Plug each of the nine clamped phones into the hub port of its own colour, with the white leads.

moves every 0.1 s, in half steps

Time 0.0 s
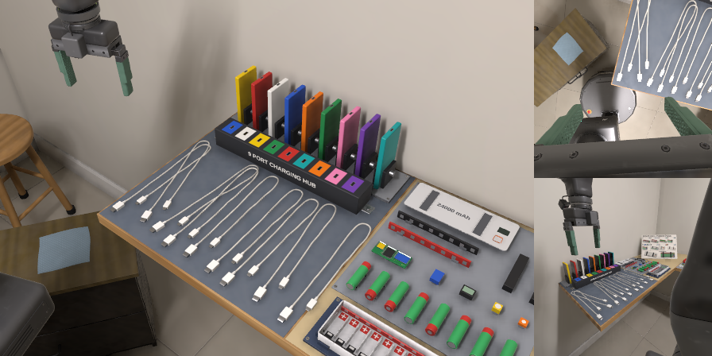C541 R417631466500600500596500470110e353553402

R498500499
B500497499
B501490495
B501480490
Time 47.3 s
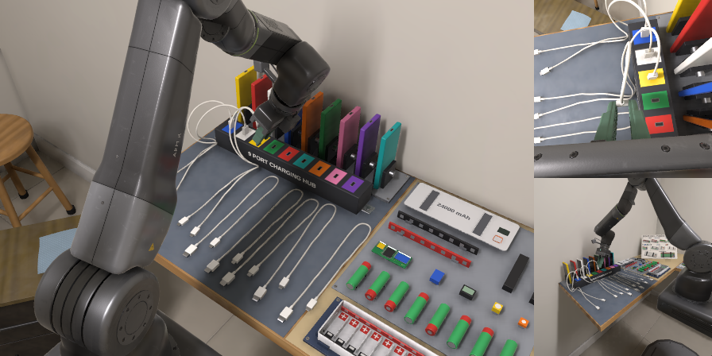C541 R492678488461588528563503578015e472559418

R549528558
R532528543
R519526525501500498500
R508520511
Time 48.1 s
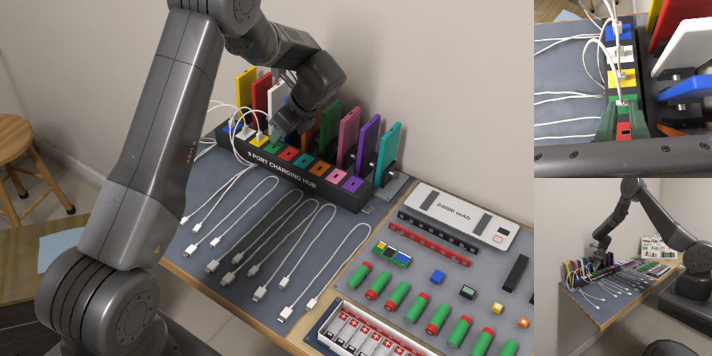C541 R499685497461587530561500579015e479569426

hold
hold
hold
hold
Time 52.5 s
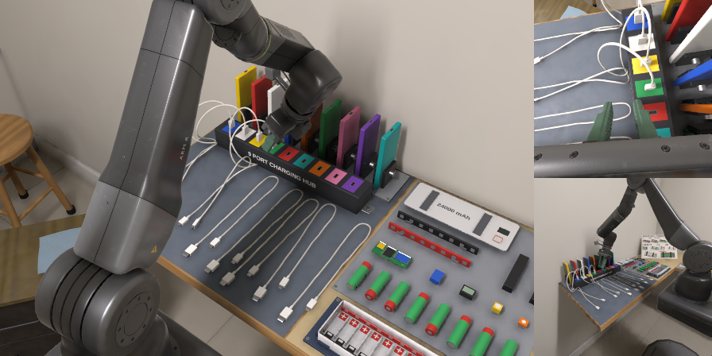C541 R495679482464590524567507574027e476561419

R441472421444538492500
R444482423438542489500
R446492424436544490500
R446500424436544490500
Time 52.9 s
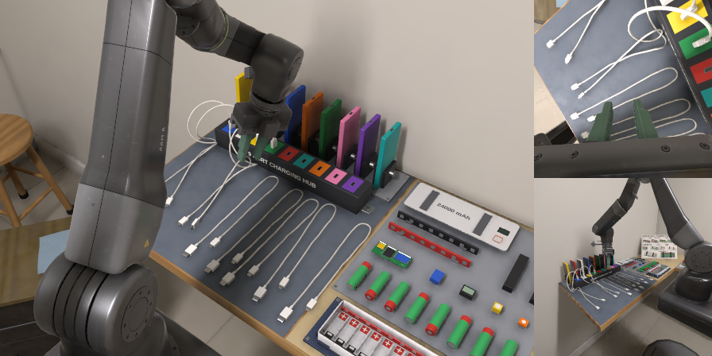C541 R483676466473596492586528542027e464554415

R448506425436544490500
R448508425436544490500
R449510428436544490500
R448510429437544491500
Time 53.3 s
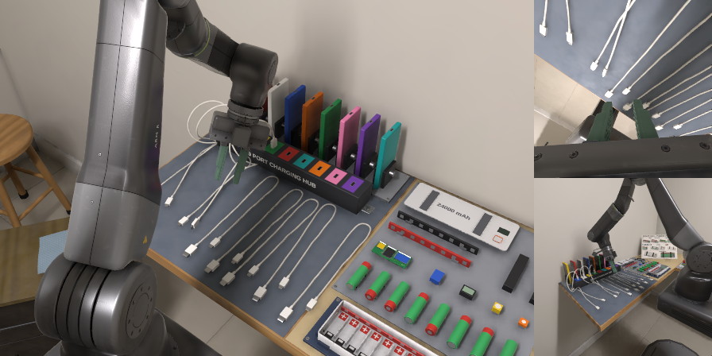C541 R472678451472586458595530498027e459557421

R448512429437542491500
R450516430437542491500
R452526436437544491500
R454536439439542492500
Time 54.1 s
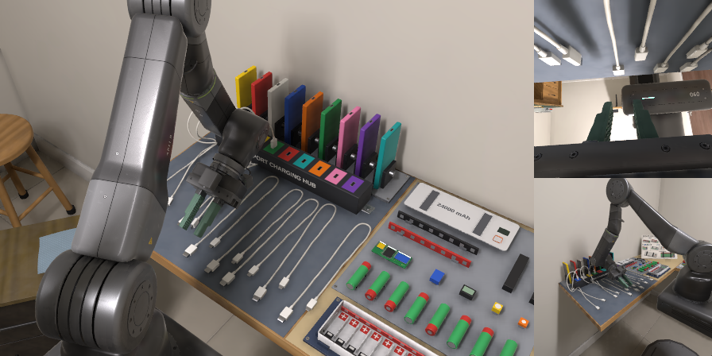C541 R456692429451550428583499444027e461577440

R494516490
hold
hold
hold
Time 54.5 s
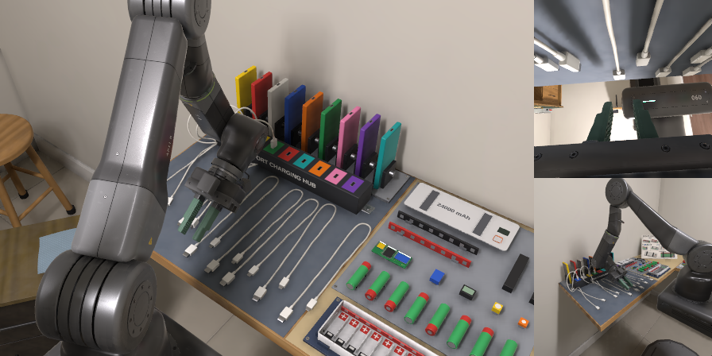C541 R455693429451550429583500444027e461578441

hold
hold
hold
hold
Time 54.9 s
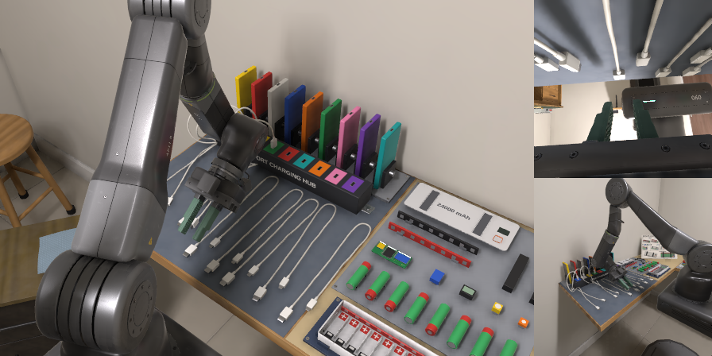C541 R455693429451550429583500444027e461578441

hold
hold
hold
hold
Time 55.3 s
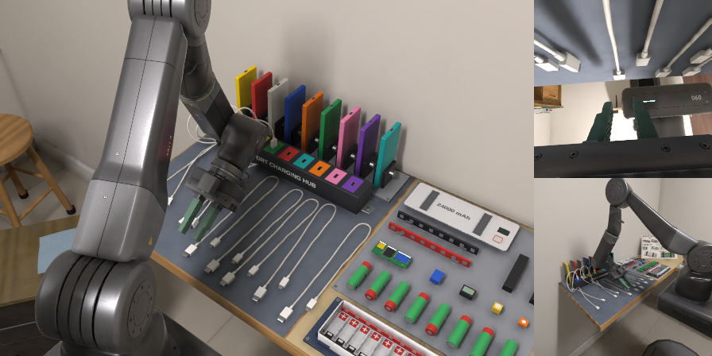C541 R455693429451550429583500444027e461578441

R500508500
R500518500499502502500
R500526500
R500530500500502500500
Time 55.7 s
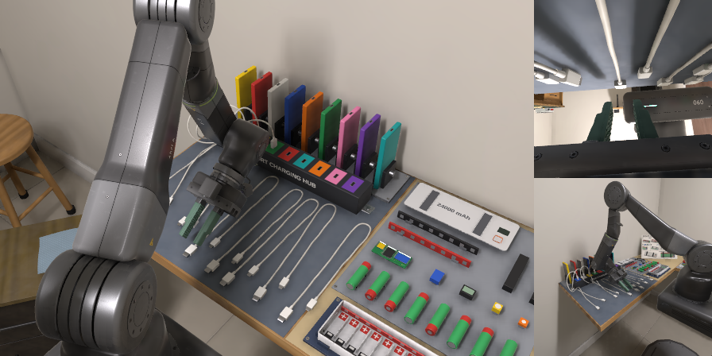C541 R455698429450550429582500443027e462581443

R500530500
R501526498500502500500
R501518498
R499512497
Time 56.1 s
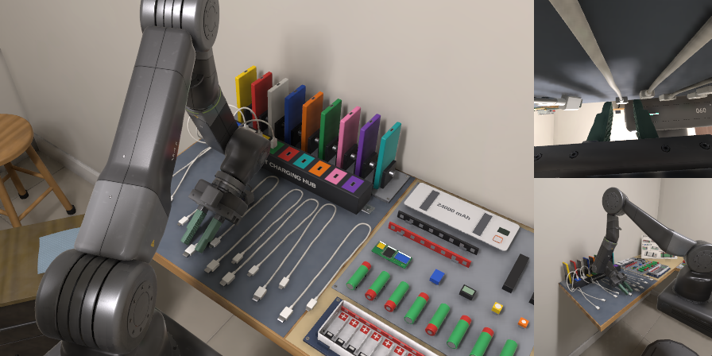C541 R455703429450550429581500442027e463586446

R499506497
hold
hold
R501498498503500499473
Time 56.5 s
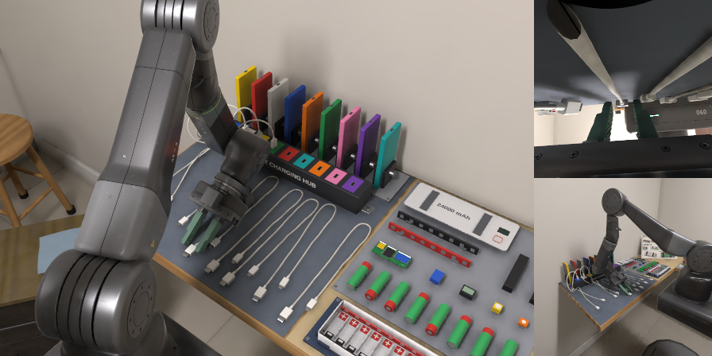C541 R455703429450550429581500442027e463587446

hold
R501498498500500500500
hold
hold
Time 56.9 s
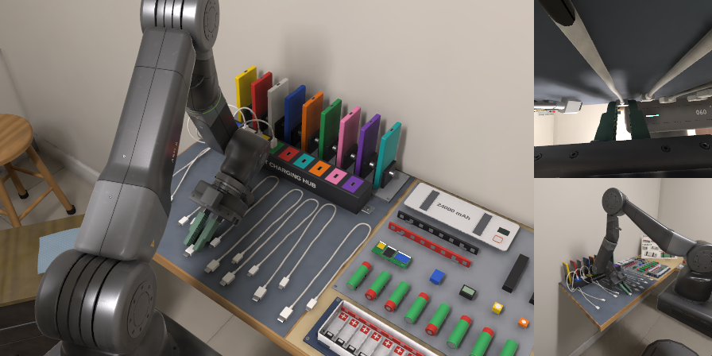C541 R455703429450550430581500442015e463586446

R499500497
hold
hold
R499484497
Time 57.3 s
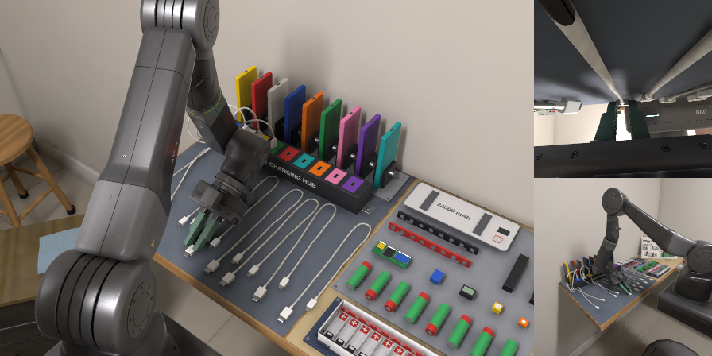C541 R455703429450550430581500442015e463586446

R500466500502498501500
R504442504511492501500
R512426512523484503500
R525424530539472506500
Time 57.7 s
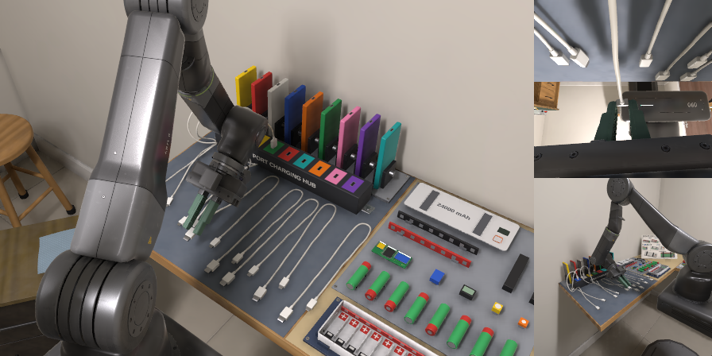C541 R457690432455558432586508449015e460575439

R539434548554462509500
R549454558560458510500
R556470563563456509500
R558480567563456509500
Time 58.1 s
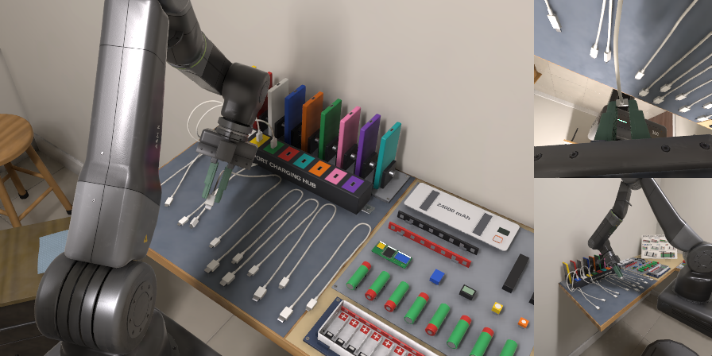C541 R468681445468581451595529487015e458561426

R559480565563456509500
R560482563563458509500
R560482563564458507500
R560484563564456507500
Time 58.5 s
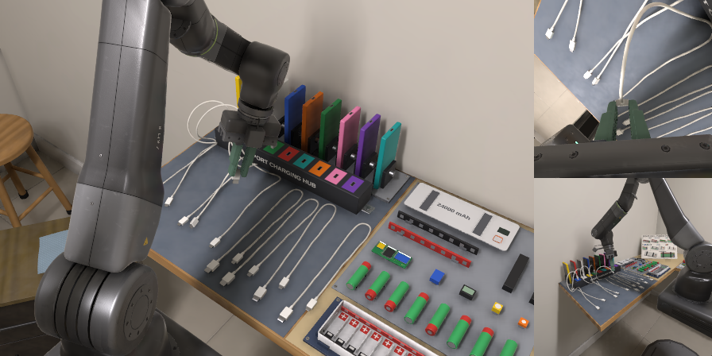C541 R480678459473595483590531531015e461554417

R561486562563456509500
R561488562563456509500
R562494564563458509500
R565504568561458508500
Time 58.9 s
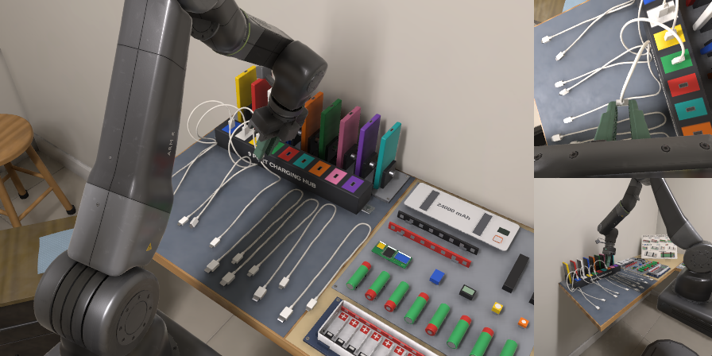C541 R494676473466593516572514568015e469554413

R567512571555462507500
R560522568536476504500
R548528560515490501500
R531530542504498500500
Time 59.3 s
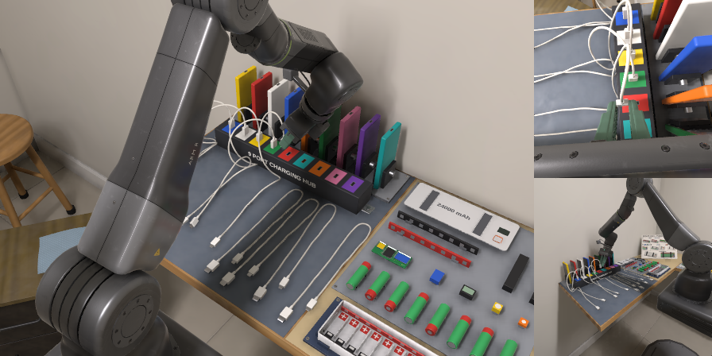C541 R506681487460587530560500580015e481564420

R519526525
R508518511
R503512504
R500506500
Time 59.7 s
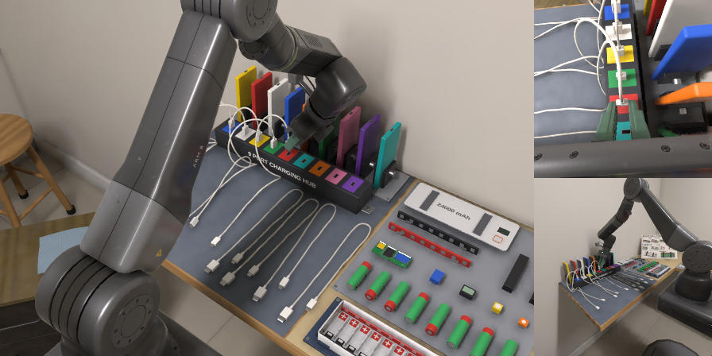C541 R508685490460586531561500579015e484569423

hold
hold
hold
hold
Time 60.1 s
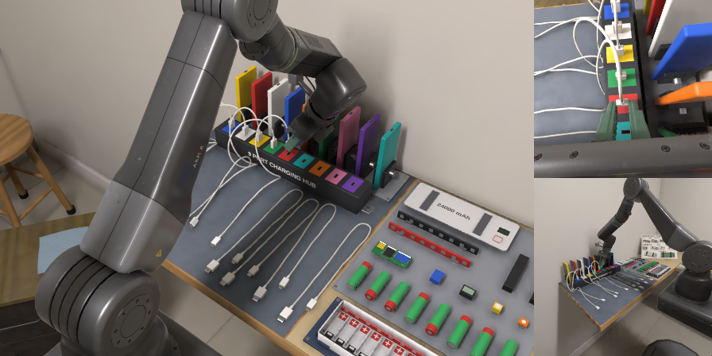C541 R508686490460587531561500579015e484569423

hold
hold
hold
hold
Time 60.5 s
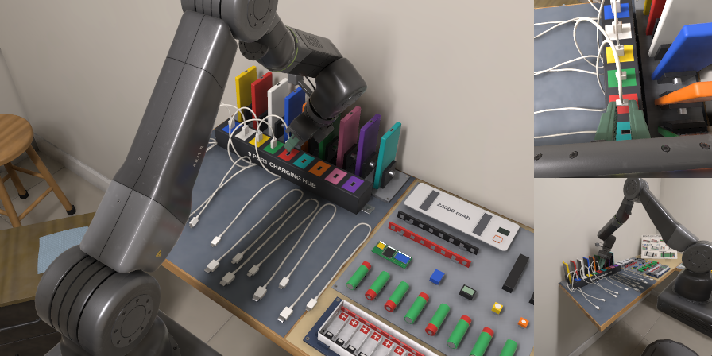C541 R508686490460587530561500579015e484569423

hold
hold
hold
hold
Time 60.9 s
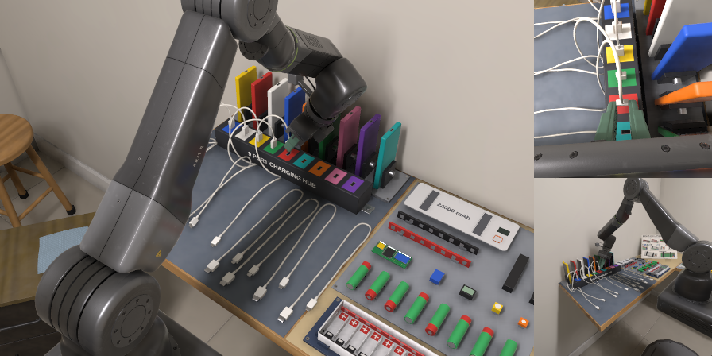C541 R508686490460587530561500579015e484569423

R499506497
R498510499
R498512499
R500508500
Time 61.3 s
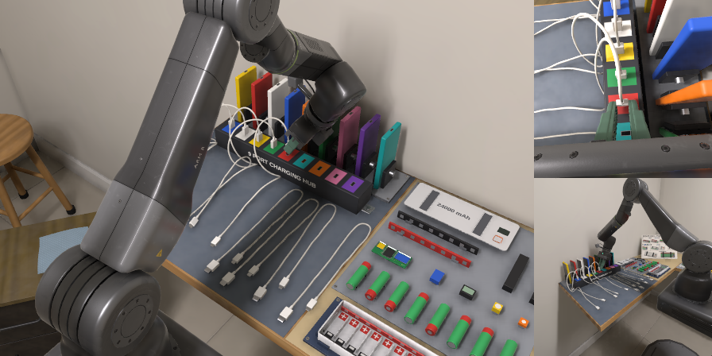C541 R507688490460587530561500579015e485570424

R501508498
R499510497
R499514497
R499520497
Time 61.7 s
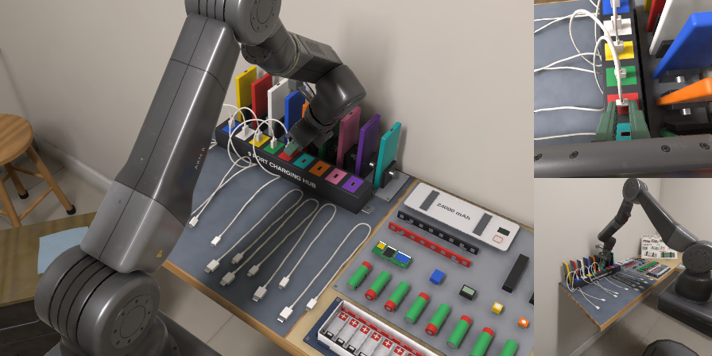C541 R508689490460586531561499579015e485571425

R498524499
R498524499
R498520499
hold
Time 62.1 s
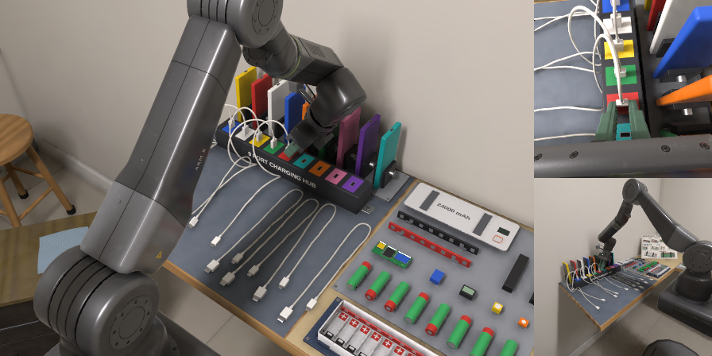C541 R508690490459586532561500580015e486572425

hold
R498510499
R499502497496500498512
hold
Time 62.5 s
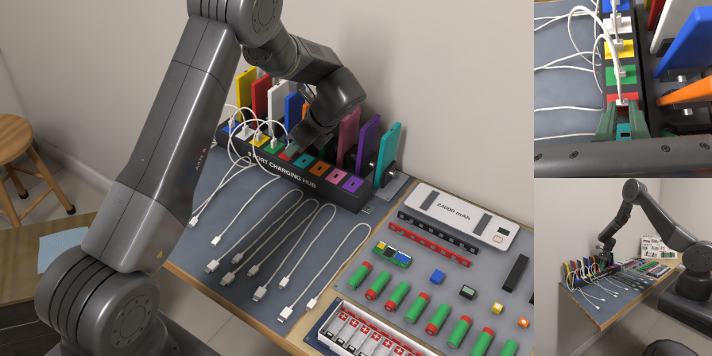C541 R508690490459586531561500580015e486572425

hold
hold
R498500499
hold
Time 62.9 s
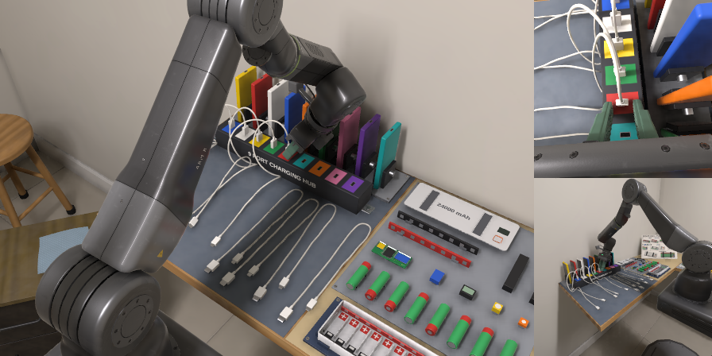C541 R508690490460586530561500580027e486572425

R500494496501500498500
R506488487
R507476477
R497462456
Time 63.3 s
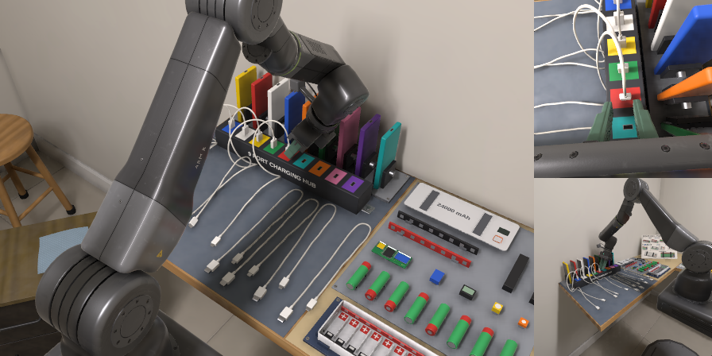C541 R509687487460587531561500579027e485570423

R482452437496502500500
R462452423477516497500
R447458418458530495500
R442470420444538492500
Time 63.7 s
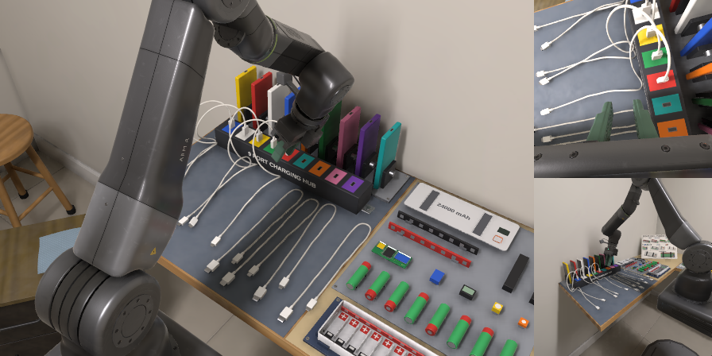C541 R500678471466592518572513568027e477557414

R446482420437542491500
R450492421436544490500
R451500420436544490500
R452506421436544490500
